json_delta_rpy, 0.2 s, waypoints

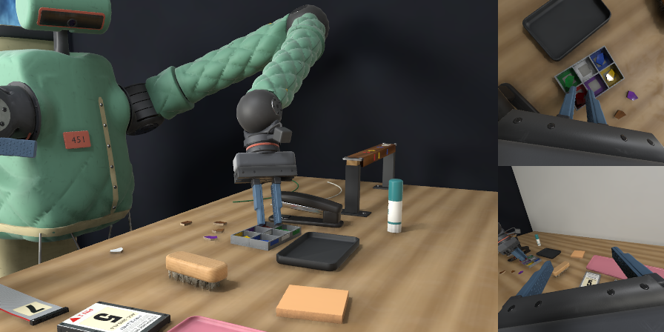R 644 -537 200, 84 53 -9, 54 -83 17, 110. L 714 -75 28, 28 -30 -91, -72 -70 0, 20. Camera 1185 -866 258, -54 83 -14, 84 54 -1

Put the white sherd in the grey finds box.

{"right": {"position": {"x": 0.1, "y": 0.3, "z": 0.1}, "rotation": {"roll": -0.1, "pitch": 0.0, "yaw": 0.0}}, "left": {"position": {"x": -0.2, "y": 0.4, "z": 0.1}}}
